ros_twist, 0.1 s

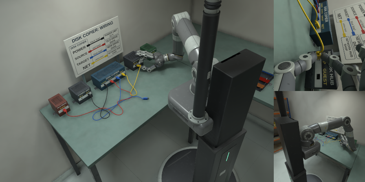R 697 -12 60, 47 86 -19, 34 2 94, 8, tips 0 -18 175, 30 96 176, 0 13 178, -30 95 176. Base. Camera -544 704 1082, 66 -35 -67, -53 -84 -9

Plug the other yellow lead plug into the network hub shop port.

twist: {linear: {x: 0.011, y: 0.011, z: -0.009}, angular: {x: 0.00, y: 0.00, z: 0.00}}
gripper: {position: 0.000}
thumb: {thumb_x: 0.000, thumb_y: 0.000, thumb_z: 0.000}
index: {index_x: 0.000, index_y: 0.000, index_z: 0.000}
middle: {middle_x: 0.000, middle_y: 0.000, middle_z: 0.000}
ring: {ring_x: 0.000, ring_y: 0.000, ring_z: 0.000}
cmd_vel: {linear: {x: 0.000, y: 0.000}, angular: {z: 0.00}}
